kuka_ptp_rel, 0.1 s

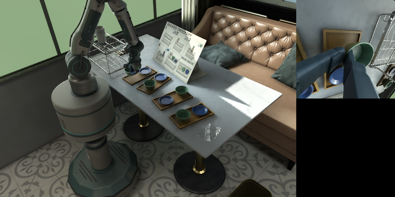R joints 16 25 140 57 30 -60, 380 9 822, 8 42 -91, 15 89 42, 4. Torso joints 120. Base. Camera -389 -1217 1717, 46 64 -62, 78 -63 -7

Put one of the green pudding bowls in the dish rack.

PTP_REL {A1 0.25, A2 -3.30, A3 -0.46, A4 -3.63, A5 3.11, A6 3.96}
GRIP(0.0)
